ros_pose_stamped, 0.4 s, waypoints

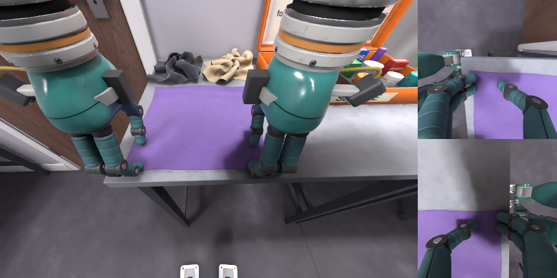R 311 -83 17, 0 0 -100, -100 1 0, 33, tips 0 -26 145, 12 24 147, -12 24 146. L 310 123 17, 0 0 -100, 100 -1 0, 33, tips 0 26 146, 12 -25 146, -12 -25 146. Base. Head 0 52. Camera 183 0 213, 61 0 -79, 0 -100 0
right_pose: {position: {x: 0.3106, y: -0.0832, z: 0.0173}, orientation: {x: -0.705, y: 0.709, z: 0.000, w: 0.002}}
right_gripper: {position: 0.0332}
right_thumb: {thumb_x: 0.0000, thumb_y: -0.0260, thumb_z: 0.1453}
right_index: {index_x: 0.0115, index_y: 0.0245, index_z: 0.1465}
right_middle: {middle_x: -0.0115, middle_y: 0.0241, middle_z: 0.1464}
left_pose: {position: {x: 0.3104, y: 0.1233, z: 0.0172}, orientation: {x: 0.710, y: 0.705, z: 0.000, w: 0.000}}
left_gripper: {position: 0.0334}
left_thumb: {thumb_x: 0.0000, thumb_y: 0.0256, thumb_z: 0.1457}
left_index: {index_x: 0.0115, index_y: -0.0252, index_z: 0.1463}
left_middle: {middle_x: -0.0115, middle_y: -0.0246, middle_z: 0.1465}
base: {forward: 0.0000, left: 0.0000, turn_left: 0.000}
head: {pan: -0.001, tilt: 0.909}

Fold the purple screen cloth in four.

right_pose: {position: {x: 0.3108, y: -0.0832, z: 0.0143}, orientation: {x: -0.705, y: 0.709, z: -0.002, w: 0.002}}
right_gripper: {position: 0.0205}
right_thumb: {thumb_x: 0.0000, thumb_y: -0.0182, thumb_z: 0.1453}
right_index: {index_x: 0.0115, index_y: 0.0177, index_z: 0.1464}
right_middle: {middle_x: -0.0115, middle_y: 0.0187, middle_z: 0.1464}
left_pose: {position: {x: 0.3101, y: 0.1234, z: 0.0143}, orientation: {x: 0.710, y: 0.705, z: -0.001, w: 0.000}}
left_gripper: {position: 0.0201}
left_thumb: {thumb_x: 0.0000, thumb_y: 0.0182, thumb_z: 0.1456}
left_index: {index_x: 0.0115, index_y: -0.0186, index_z: 0.1465}
left_middle: {middle_x: -0.0115, middle_y: -0.0177, middle_z: 0.1467}
base: {forward: 0.0000, left: -0.0001, turn_left: 0.000}
